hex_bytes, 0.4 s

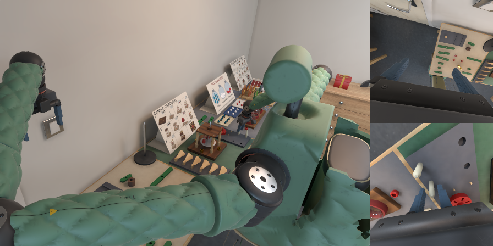R 466 988 1642, -12 98 12, -71 0 -70, 30. L -434 476 731, 0 100 0, 52 0 86, 110. Base. Camera 1051, 3 50 86, 100 -6 0

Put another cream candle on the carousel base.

801802804800800800FEE7FC7FD7FE800800800000800800800
